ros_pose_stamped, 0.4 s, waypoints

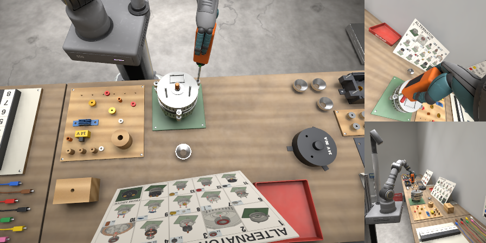R 289 428 294, -1 -1 -100, 99 -13 -1, 36, tips 14 14 104, 17 63 105, 3 63 105. Base. Camera 642 403 674, -35 -2 -94, -10 100 1
pose: {position: {x: 0.2885, y: 0.4276, z: 0.2939}, orientation: {x: -0.753, y: -0.658, z: 0.007, w: 0.003}}
gripper: {position: 0.0358}
thumb: {thumb_x: 0.0137, thumb_y: 0.0143, thumb_z: 0.1045}
index: {index_x: 0.0167, index_y: 0.0626, index_z: 0.1054}
middle: {middle_x: 0.0034, middle_y: 0.0630, middle_z: 0.1054}
base: {forward: 0.0000, left: 0.0000, turn_left: 0.000}

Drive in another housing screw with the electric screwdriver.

pose: {position: {x: 0.2881, y: 0.4279, z: 0.2867}, orientation: {x: -0.752, y: -0.659, z: 0.008, w: 0.004}}
gripper: {position: 0.0211}
thumb: {thumb_x: 0.0160, thumb_y: 0.0482, thumb_z: 0.0932}
index: {index_x: 0.0169, index_y: 0.0398, index_z: 0.0983}
middle: {middle_x: 0.0034, middle_y: 0.0497, middle_z: 0.1013}
